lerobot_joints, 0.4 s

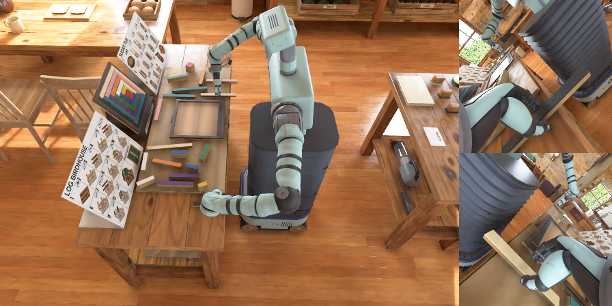R joints 26 82 -34 119 126 -67 -44, 359 -268 844, 0 0 -100, -1 100 0, 33, tips 13 17 104, 18 62 105, 4 63 105. L joints 1 89 -18 103 144 -74 -73, 329 407 815, -1 1 -100, 0 100 1, 30, tips 13 -18 104, 18 -60 106, 4 -60 105. Torso joints 219. Base. Camera 256 1052 2048, 2 -60 -80, -100 -3 -1
{"right_j1.pos": 26.0, "right_j2.pos": 81.8, "right_j3.pos": -33.6, "right_j4.pos": 118.7, "right_j5.pos": 126.2, "right_j6.pos": -66.9, "right_j7.pos": -44.0, "right_grip.pos": 41, "right_thumb_x.pos": 13.0, "right_thumb_y.pos": 16.6, "right_thumb_z.pos": 104.2, "right_index_x.pos": 17.9, "right_index_y.pos": 62.3, "right_index_z.pos": 104.9, "right_middle_x.pos": 3.5, "right_middle_y.pos": 62.7, "right_middle_z.pos": 105.0, "left_j1.pos": 1.5, "left_j2.pos": 88.9, "left_j3.pos": -17.6, "left_j4.pos": 102.8, "left_j5.pos": 144.0, "left_j6.pos": -73.8, "left_j7.pos": -72.9, "left_grip.pos": 37, "left_thumb_x.pos": 12.6, "left_thumb_y.pos": -17.9, "left_thumb_z.pos": 104.4, "left_index_x.pos": 17.9, "left_index_y.pos": -60.2, "left_index_z.pos": 105.7, "left_middle_x.pos": 3.7, "left_middle_y.pos": -60.5, "left_middle_z.pos": 105.5, "t1.pos": 219.2, "forward.pos": 0.0, "left.pos": 0.0, "turn_left.pos": 0.0}

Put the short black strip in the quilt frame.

{"right_j1.pos": 26.0, "right_j2.pos": 81.8, "right_j3.pos": -33.6, "right_j4.pos": 118.7, "right_j5.pos": 126.2, "right_j6.pos": -66.9, "right_j7.pos": -43.9, "right_grip.pos": 42, "right_thumb_x.pos": 13.1, "right_thumb_y.pos": 16.3, "right_thumb_z.pos": 104.2, "right_index_x.pos": 17.9, "right_index_y.pos": 62.3, "right_index_z.pos": 104.9, "right_middle_x.pos": 3.5, "right_middle_y.pos": 63.0, "right_middle_z.pos": 105.2, "left_j1.pos": 1.3, "left_j2.pos": 88.9, "left_j3.pos": -17.6, "left_j4.pos": 102.8, "left_j5.pos": 144.0, "left_j6.pos": -73.7, "left_j7.pos": -73.0, "left_grip.pos": 19, "left_thumb_x.pos": 12.7, "left_thumb_y.pos": -24.7, "left_thumb_z.pos": 104.4, "left_index_x.pos": 17.8, "left_index_y.pos": -50.5, "left_index_z.pos": 105.6, "left_middle_x.pos": 3.7, "left_middle_y.pos": -52.5, "left_middle_z.pos": 105.5, "t1.pos": 219.2, "forward.pos": 0.2, "left.pos": 0.1, "turn_left.pos": 0.0}
